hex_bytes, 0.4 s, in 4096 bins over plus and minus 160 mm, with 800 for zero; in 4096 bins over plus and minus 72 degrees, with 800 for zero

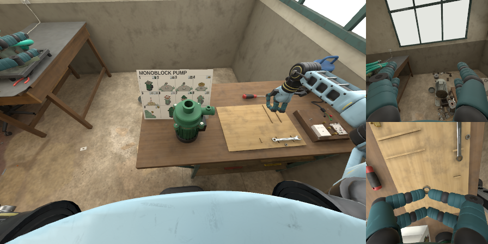R 470 515 417, 0 100 0, -11 0 -99, 3, tips 19 -10 108, 19 9 108, -19 6 108, -19 -6 108. L -457 147 321, -12 7 99, 98 14 11, 112, tips 19 66 131, 19 -66 131, -19 -66 131, -19 66 131. Base. Camera 675, 0 84 54, 100 0 0

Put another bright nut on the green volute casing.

4F96FB54A8098006D5FEC800800800800800800800800800800800800800800800800800800000800800800800800800800800800800800800800800800
